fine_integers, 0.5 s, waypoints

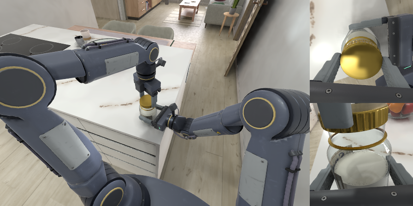R 411 207 57, 21 96 -18, 98 -21 0, 83. L 410 199 147, 0 0 -100, -45 -89 0, 69. Camera 46 29 577, 62 23 -75, 35 -94 0
41109,20659,5651,-15084,-12164,-12592,8251,40952,19941,14726,30525,-7295,-56,6923

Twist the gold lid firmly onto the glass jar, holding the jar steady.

41113,20669,5636,-15103,-12177,-12596,6606,40880,20131,13526,30528,-7295,-38,5700
